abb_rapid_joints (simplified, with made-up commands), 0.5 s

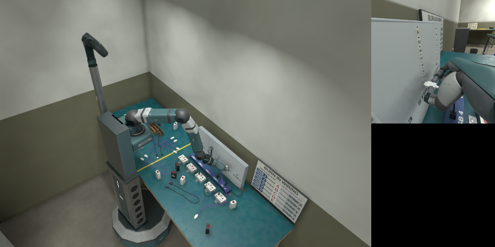R joints 55 71 94 -42 55, 463 -520 116, 68 -12 -72, -11 -99 7, 4, tips 18 32 107, 18 59 109, 6 45 63. Torso joints 819. Base. Camera -639 -1222 1617, 53 55 -65, 73 -69 1
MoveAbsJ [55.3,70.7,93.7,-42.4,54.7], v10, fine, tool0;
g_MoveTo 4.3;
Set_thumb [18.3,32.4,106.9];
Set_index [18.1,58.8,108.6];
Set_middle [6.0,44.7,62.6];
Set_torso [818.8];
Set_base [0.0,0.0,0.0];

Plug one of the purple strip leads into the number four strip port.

MoveAbsJ [54.6,71.2,92.6,-41.6,54.7], v10, fine, tool0;
g_MoveTo 0.0;
Set_thumb [21.4,59.7,87.8];
Set_index [25.1,32.1,86.6];
Set_middle [6.0,45.2,62.3];
Set_base [-0.1,0.0,0.0];
